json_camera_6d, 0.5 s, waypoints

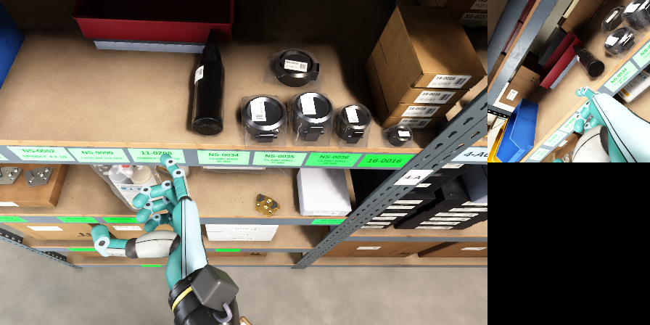R -155 55 385, -94 -27 21, 34 -64 69, 77, tips 15 8 118, 26 134 106, 5 66 107, -12 57 100, -24 53 88. Camera 1766, 5 -47 -88
{"arm": {"position": [-0.155, 0.055, 0.385], "rotation": [0.050, -0.718, -0.694, 0.342, -0.641, 0.687], "gripper": 0.077, "thumb": [0.015, 0.008, 0.118], "index": [0.026, 0.134, 0.106], "middle": [0.005, 0.066, 0.107], "ring": [-0.012, 0.057, 0.100], "little": [-0.024, 0.053, 0.088]}}

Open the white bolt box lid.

{"arm": {"position": [-0.156, 0.055, 0.386], "rotation": [0.050, -0.718, -0.694, 0.342, -0.641, 0.687], "gripper": 0.095, "thumb": [0.015, 0.008, 0.118], "index": [0.027, 0.143, 0.097], "middle": [0.005, 0.094, 0.114], "ring": [-0.014, 0.083, 0.111], "little": [-0.027, 0.074, 0.096]}}
